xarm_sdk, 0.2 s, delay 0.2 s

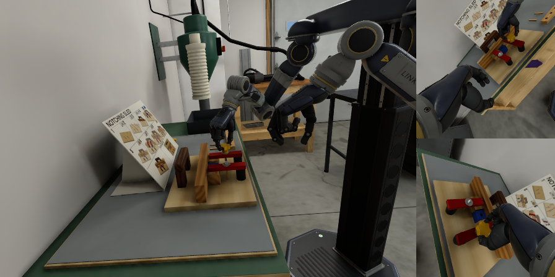R 484 -149 118, 0 0 -100, 94 35 0, 19, tips 14 24 124, 16 72 125, 6 43 71, -10 40 63, -21 40 57. L 422 138 216, 0 0 -100, -77 64 0, 38, tips 15 -20 124, 24 -73 125, 7 -73 125, -10 -40 66, -21 -39 60. Base. Camera 775 545 417, -30 -90 -33, -93 35 -11
right.set_servo_cartesian([484.1, -148.9, 118.3, -179.9, -0.1, 110.6])
right.set_gripper_position(168)
right.move_thumb(13.8, 23.8, 123.8)
right.move_index(15.5, 72.1, 125.2)
right.move_middle(6.2, 43.4, 71.2)
right.move_ring(-9.8, 40.1, 63.4)
right.move_little(-21.0, 39.8, 57.2)
left.set_servo_cartesian([422.5, 138.3, 215.7, -179.9, 0.2, -130.1])
left.set_gripper_position(338)
left.move_thumb(15.0, -20.0, 124.1)
left.move_index(24.0, -73.2, 125.4)
left.move_middle(6.7, -73.1, 125.4)
left.move_ring(-9.9, -40.0, 66.0)
left.move_little(-21.4, -39.4, 59.7)
base.move(0.0, 0.0, 0.0)

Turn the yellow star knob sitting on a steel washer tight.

right.set_servo_cartesian([484.6, -148.8, 118.8, -180.3, -0.3, 70.6])
right.set_gripper_position(195)
right.move_thumb(14.2, 21.0, 123.8)
right.move_index(15.6, 75.1, 125.1)
right.move_middle(6.2, 43.4, 72.2)
right.move_ring(-9.8, 40.1, 64.4)
right.move_little(-21.1, 39.8, 58.2)
left.set_servo_cartesian([423.1, 138.7, 215.4, -179.9, 0.2, -130.1])
left.set_gripper_position(342)
left.move_thumb(15.1, -20.1, 124.1)
left.move_index(23.9, -73.2, 125.3)
left.move_ring(-9.9, -40.3, 65.8)
left.move_little(-20.8, -39.2, 59.0)
